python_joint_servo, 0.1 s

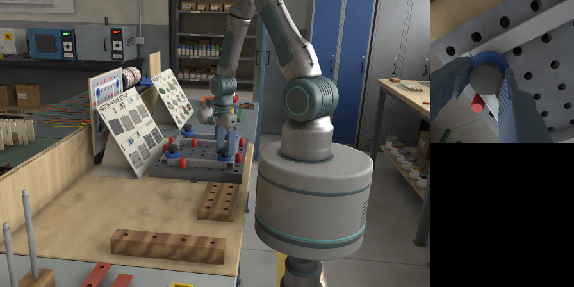R joints 23 30 134 1 16 91, 382 -150 95, 0 1 -100, 91 -42 0, 39. Torso joints 254. Base. Camera -217 1200 598, 40 -86 -31, -90 -43 2
arm.servo_j([0.405, 0.519, 2.335, 0.019, 0.285, 1.583])
arm.gripper.move(0.039)
torso.move(0.254)
base.move(0.000, 0.000, 0.000)

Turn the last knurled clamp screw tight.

arm.servo_j([0.412, 0.517, 2.337, 0.006, 0.285, 1.723])
arm.gripper.move(0.027)
